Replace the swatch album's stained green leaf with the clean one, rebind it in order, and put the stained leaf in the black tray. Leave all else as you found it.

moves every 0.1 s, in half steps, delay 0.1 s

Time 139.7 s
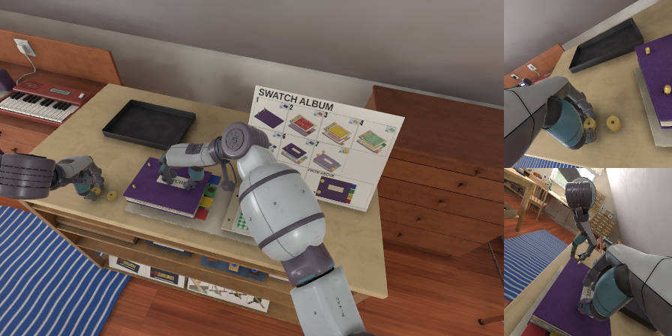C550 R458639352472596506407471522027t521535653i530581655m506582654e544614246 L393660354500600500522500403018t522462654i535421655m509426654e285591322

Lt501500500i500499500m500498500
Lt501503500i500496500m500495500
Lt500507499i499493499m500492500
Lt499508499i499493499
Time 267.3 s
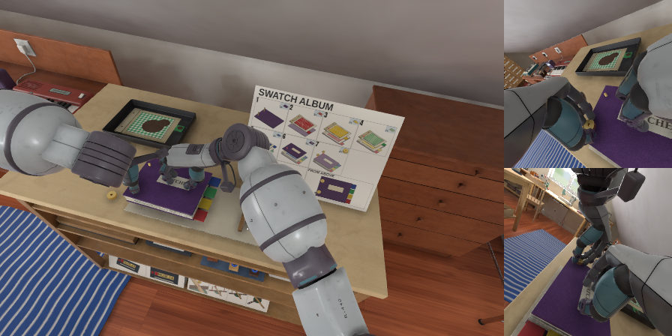C550 R459640352471595507408470524026t522535652i530581654m506581654e545613245 L428642349500600500554500416016t521461653i534424654m509426654e331577345

L499502503500594500500e410464481
Rt499494502 L498502501499608498500e387458469
L498502501499608498500
L499502503499604498500t498485496i499508498e387478455
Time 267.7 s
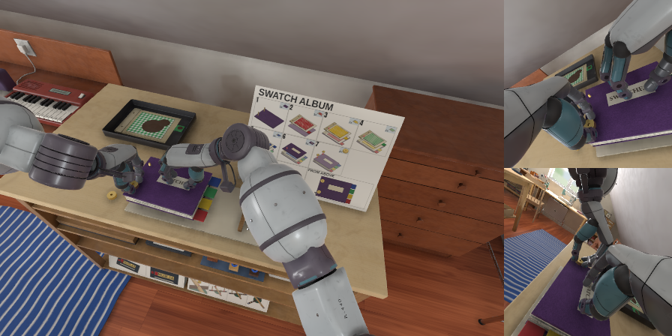C550 R458639352471596507407470524026t521535653i530581654m506581654e545613245 L427642349498600500482500402014t524460653i534424654m508427654e310570340

L501502502498598497500
L501500502498588497500e422480462
L500502500498580497500
L500502500498574497500
